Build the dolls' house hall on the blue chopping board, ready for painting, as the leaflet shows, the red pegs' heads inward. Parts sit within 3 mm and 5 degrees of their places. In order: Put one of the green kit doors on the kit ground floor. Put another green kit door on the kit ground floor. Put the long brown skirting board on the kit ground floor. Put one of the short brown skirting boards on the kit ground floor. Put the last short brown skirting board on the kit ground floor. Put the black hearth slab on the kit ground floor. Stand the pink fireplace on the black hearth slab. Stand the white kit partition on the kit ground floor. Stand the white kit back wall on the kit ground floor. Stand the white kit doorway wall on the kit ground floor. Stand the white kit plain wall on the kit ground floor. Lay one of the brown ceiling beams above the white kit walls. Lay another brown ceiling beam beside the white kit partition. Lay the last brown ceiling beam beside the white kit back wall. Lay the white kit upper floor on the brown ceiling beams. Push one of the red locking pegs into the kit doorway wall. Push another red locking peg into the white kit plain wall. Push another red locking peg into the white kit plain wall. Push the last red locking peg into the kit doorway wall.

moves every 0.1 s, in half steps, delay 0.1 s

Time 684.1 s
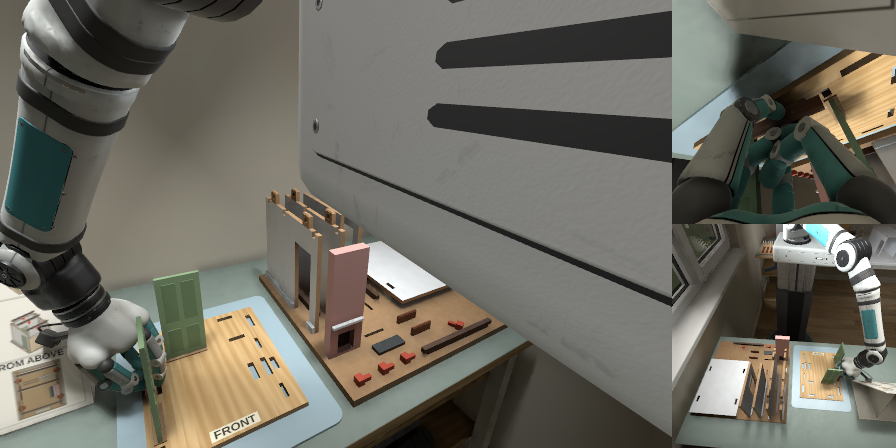C521 R430609351533593516578464551006t500488644i480507592m507508649r493507649l514504619e474476314

Rt500513494m498497499
R504500501t500520487
Rt500521486r502494497
Rt500520486m498495498r501492497
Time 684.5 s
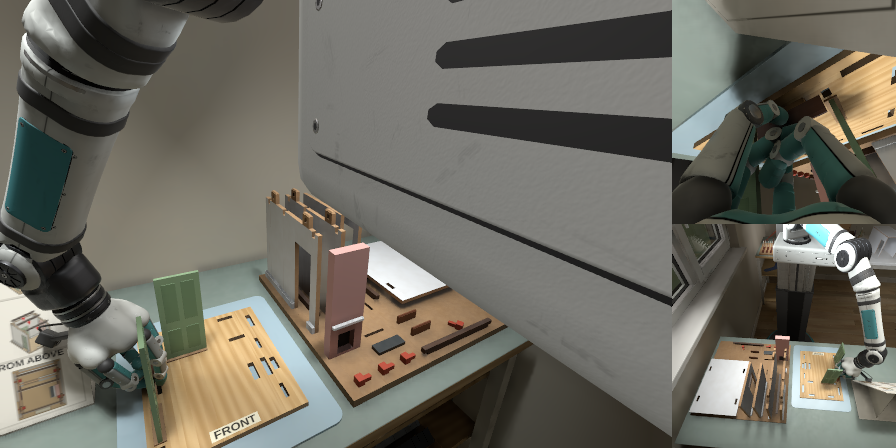C521 R430610351533593516578464551004t500495642i480507592m507511651r493511650l514504619e474477314

R502498498t500517487m499492497
Rt500512490m500491497
Rt500499500m502496498r499494497
Rt500490505m510501500r491501500
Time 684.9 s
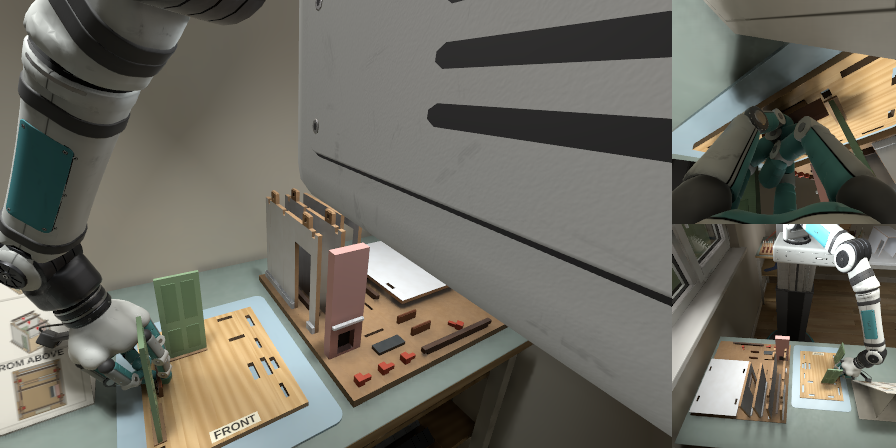C521 R430610351533593516578464551010t500503638i480507592m507516653r492516652l514505619e474477314

Rt500487506m512499500r488500500
Rt500487505m512499500r488500500
Rt500497502m505505500r495505500l503501496
Rt500504500m500508500r500507500
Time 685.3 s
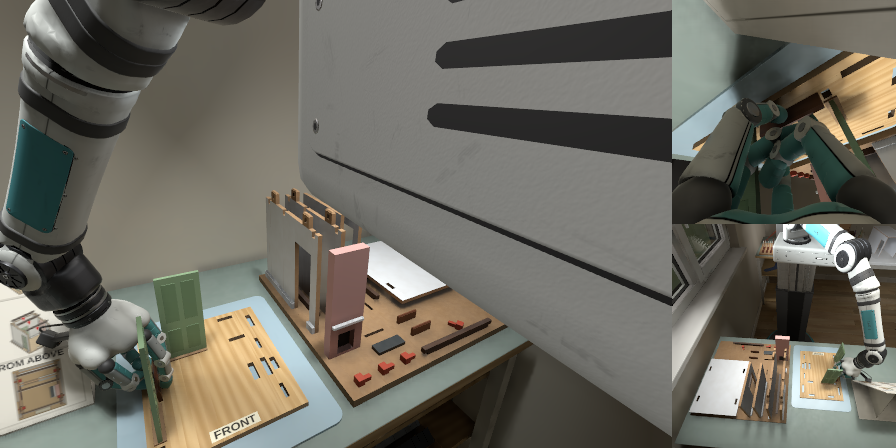C521 R430610351533593516578464551023t500490644i480507592m519515652r482515652l514504619e474477314

Rt500506500m497506499r504505499
Rm496502498r505501498
Rt500500501m496498497r504498497
Rt500498502m496497497r503497497
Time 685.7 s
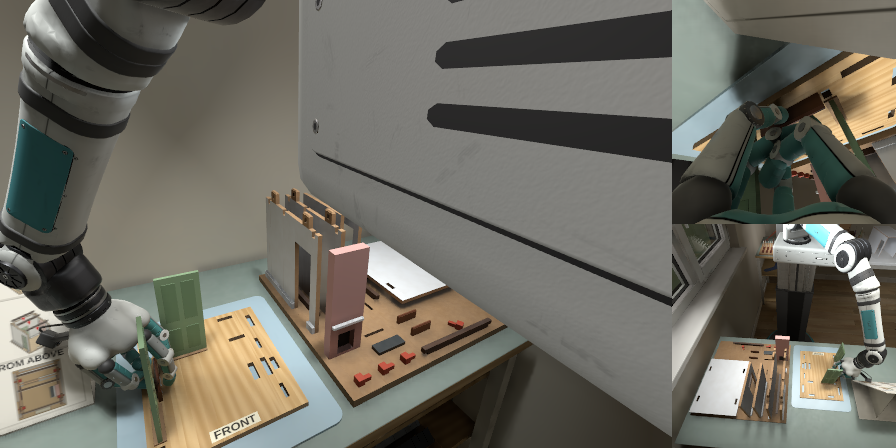C521 R430610351533593516578464551023t500494645i480507592m516521650r485520650l514504619e474477314

Rm497496497r503497497
Rm498497498
Rr501499499
Rt500501499m499499499
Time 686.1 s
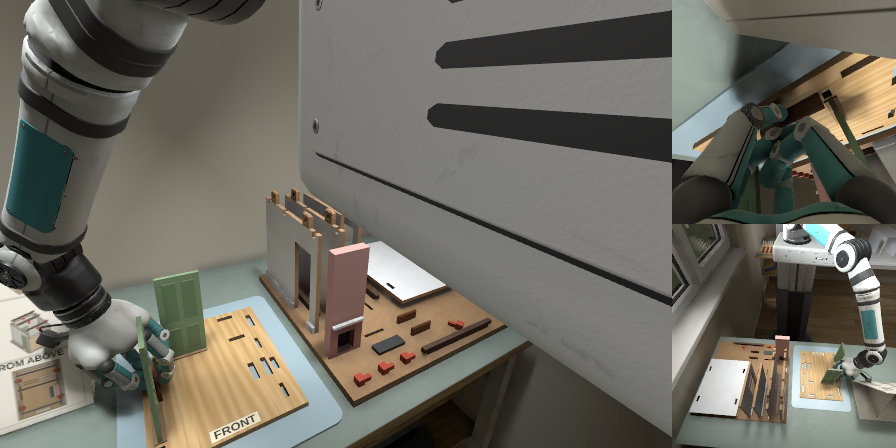C521 R430610351533593516578464551018t500492647i480507592m513517647r488517647l514504619e474477314

Rt500503498
R504498501t500503498
R506498501t500502498
hold
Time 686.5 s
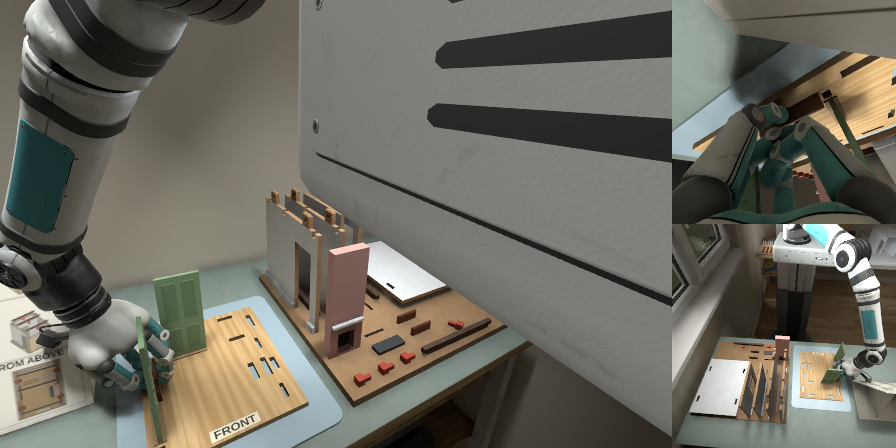C521 R430610351533593516578464551015t500494645i480507592m512516647r488517647l514504619e474477314

R506496501
hold
hold
R502498498
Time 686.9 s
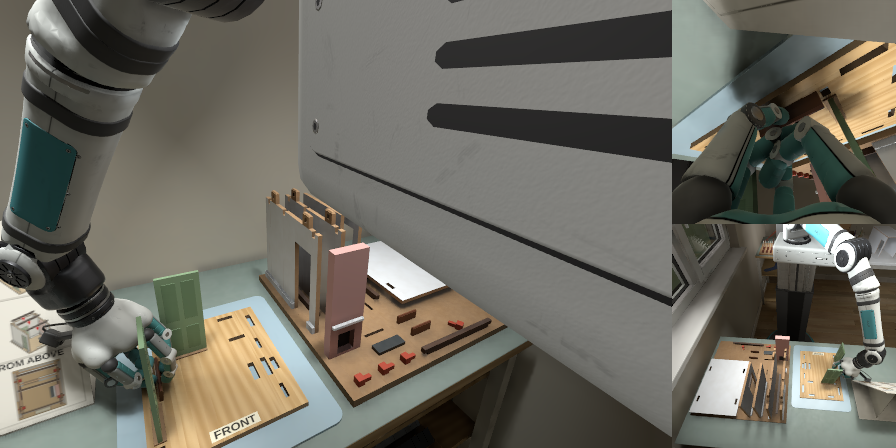C521 R430610351533593516578464551015t500495644i480507592m512516647r488517647l514504619e474476314

hold
Rt500490502
hold
Rt500493500
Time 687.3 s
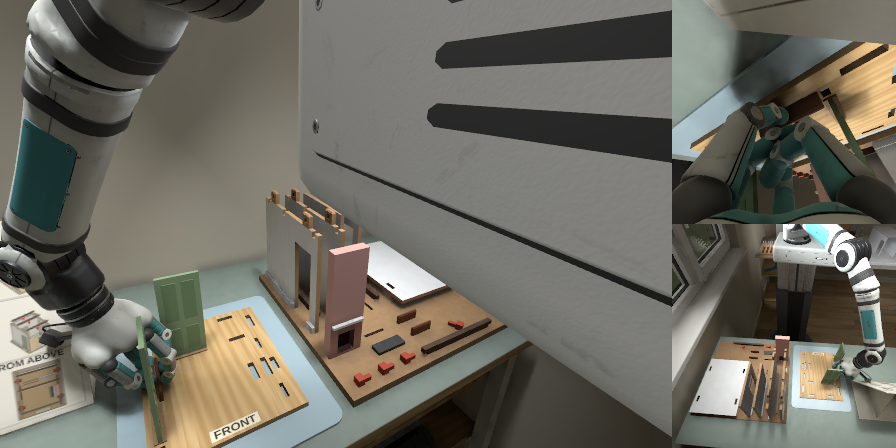C521 R430610351533593516578464551018t500490645i480507592m512516647r488517647l514504619e474476314

Rt500500498
hold
hold
hold
Rt500499501
